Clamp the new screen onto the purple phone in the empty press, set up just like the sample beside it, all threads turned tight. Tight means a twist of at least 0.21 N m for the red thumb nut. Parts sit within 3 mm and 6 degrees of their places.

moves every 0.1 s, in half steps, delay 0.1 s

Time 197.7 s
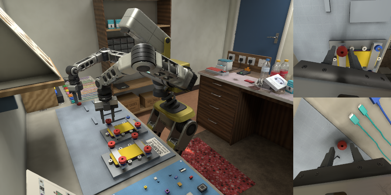C525 R376634538500600500509500600046e419566593 L443626455500600500596500528039e492535417

L500500500500548500500
L500500500500594500500
L500500500500614500500
L500500500500616500500
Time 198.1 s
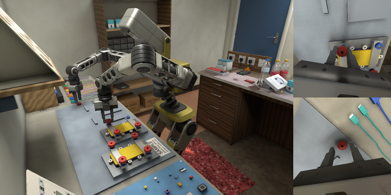C525 R376634538500600500509500600046e419566593 L443626455500600500599500511029e492537415

L500500500500616500492
L500500500500616500500e501520487
L500500500500616500500
L500500500500618500500
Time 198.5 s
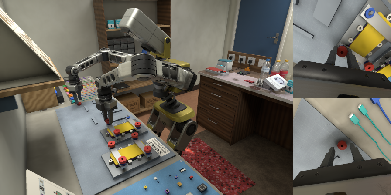C525 R376634538500600500509500600046e419566593 L443627455500600500571500430029e492543410

L500500500500618500500
L500500500500616500500
L500500500499616502500e500516493
L500500500499616502500
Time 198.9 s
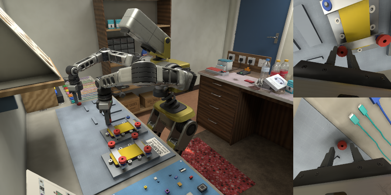C525 R376634538500600500509500600046e420566593 L443627455500600500491500400029e492549407

L500500500500616500500
L500500500498616499500
L500500500497616501500e497514498
L500500500499618502500
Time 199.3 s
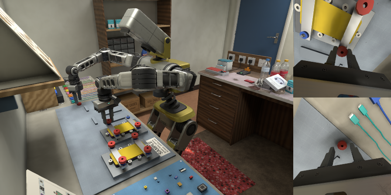C525 R376634538500600500509500600046e420566593 L443627455500600500417500444029e492553406

L500500500500618500500
L500500500500616500500e499510497
L500500500500616500500
L500500500500616500500
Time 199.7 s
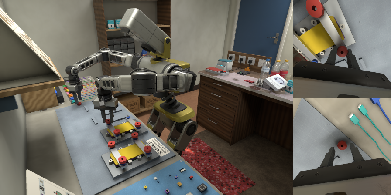C525 R376634538500600500509500600046e420566593 L443627455500600500404500529029e492556405

L500500500500616500500
L500500500499618502500e498510499
L500500500499618502500
L500500500500616500500
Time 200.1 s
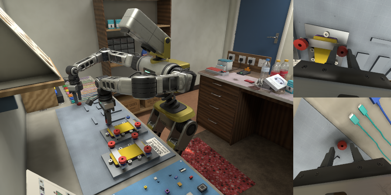C525 R376634538500600500509500600046e420566593 L443627455500600500462500593029e492559404

L500500500500616500500
L500500500500608500500e501504498
L500500500500568500500
hold
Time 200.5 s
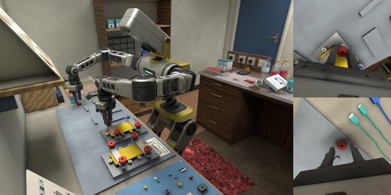C525 R376634538500600500509500600046e420566593 L443627455500600500545500589029e492561403

hold
hold
L500500500500452500510
L500500500500402500500
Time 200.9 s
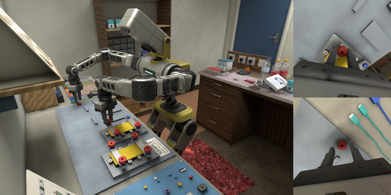C525 R376634538500600500509500600046e420566593 L443627456500600500554500584029e492561403

L500500500500384500500
L500500500500384500500e501486503
L500500500500384500500
L500498500500384500500
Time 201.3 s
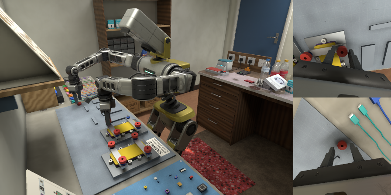C525 R376634538500600500509500600046e420566593 L443627455500600500477500597039e492559404

L500500500502382501500
L500500500502382501500e503482502
L500500500500384500500
L502500501500384500500
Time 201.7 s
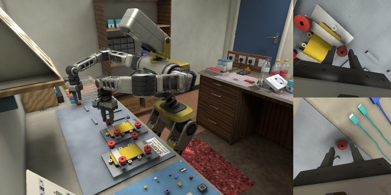C525 R376634538500600500509500600046e420566593 L443627455500600500410500544039e492556404

L500500500502384501500
L500500500502384501500e501482505
L500500500500384500500
L500500500500384500500
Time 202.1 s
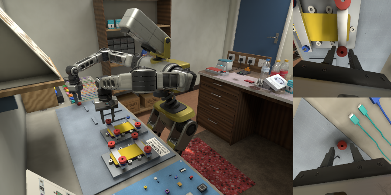C525 R376634538500600500509500600046e420566593 L443627455500600500409500458039e492553405

L500500500500382500500
L500500500502382501500e501478510
L500500500502384501500
L500500500501384498500
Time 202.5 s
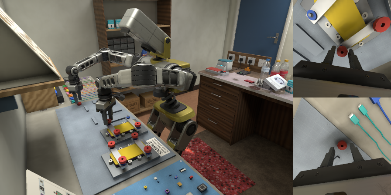C525 R376634538500600500509500600046e420566593 L443627455500600500476500403039e492549407

L500500500501384498500
L500500500500384500500
L500498500500384500500e500472516
L500500500500384500500
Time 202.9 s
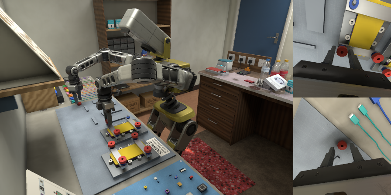C525 R376634538500600500509500600046e420566593 L443627455500600500560500420039e492545409

L500500500500384500500
L502500501500384500500
L500500500500382500500
L500500500500392500500
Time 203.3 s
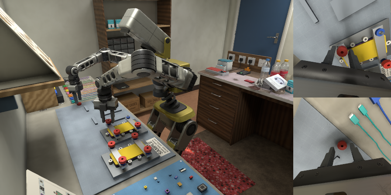C525 R376634538500600500509500600046e420566593 L443627455500600500600500495039e492539413

L500500500500434500500
L500500500500486500485
L500500500500546500500
L500500500500594500500
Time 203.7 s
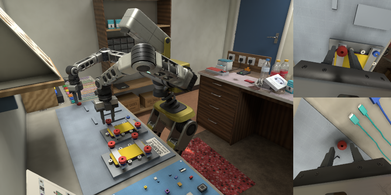C525 R376634538500600500509500600046e420566593 L443627455500600500589500545039e492536416

L500500500500614500500e498524483
L500500500500616500500
L500500500500616500490
L500500500500616500500
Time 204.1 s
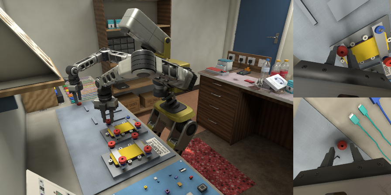C525 R376634538500600500509500600046e420566593 L443627455500600500594500467030e492541412

L500500500500616500500
L500500500500616500500
L500500500500616500500e501516491
L500500500500616500500
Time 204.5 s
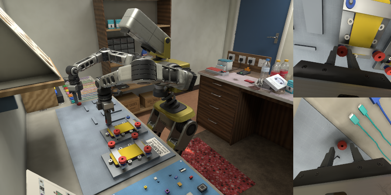C525 R376634538500600500509500600046e420566593 L443627455500600500535500406029e492547408

L500500500500616500500
L500500500500616500500
L500500500499614502500
L500500500499614502500e500512496
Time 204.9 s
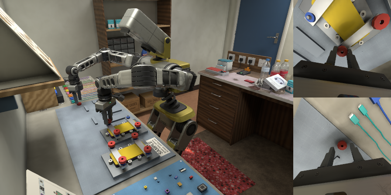C525 R376634538500600500509500600046e420566593 L443627455500600500450500414029e492551406

L500500500499616502500
L500500500497618501500
L500500500497616501500
L500500500500616500500
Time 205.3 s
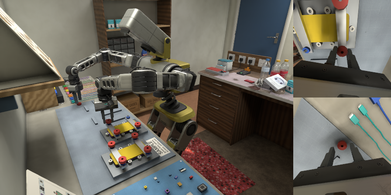C525 R376634538500600500509500600046e420566593 L443627456500600500401500484029e492555405

L500500500500616500500e499508497
L500500500500616500500
L500500500500616500500
L500500500500616500500
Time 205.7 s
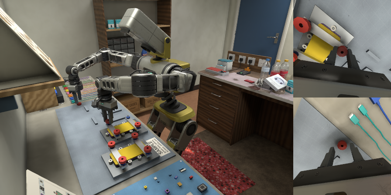C525 R376634538500600500509500600046e420566593 L443627456500600500425500566029e492558404

L500500500499616502500
L500500500499616502500e501506498
L500500500500616500500
L500500500500608500500
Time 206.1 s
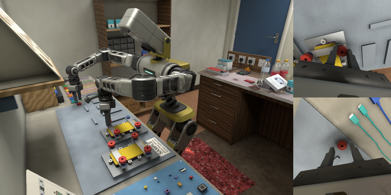C525 R376634538500600500509500600046e420566593 L443627455500600500503500600029e492560403

L500500500500568500500
hold
hold
hold
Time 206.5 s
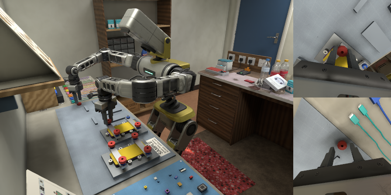C525 R376634538500600500509500600046e420566593 L443627455500600500552500585029e492562403

R500516500
R500530500
R500526500
R500518500
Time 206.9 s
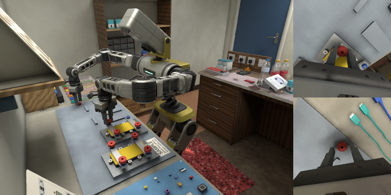C525 R376637538500600500509500600046e419567593 L443627455500600500552500585029e492562403

R500510500
R500504500500500500478 L500500500500500500512
hold
hold
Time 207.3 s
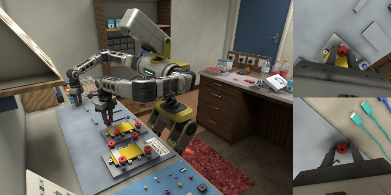C525 R376639538500600500509500600035e419568593 L443627455500600500552500585029e492562403

hold
R503498499500498500500 L500496500
R514482492500490500500 L502476497500498500500
R529464477500478500490 L510456487499494502500
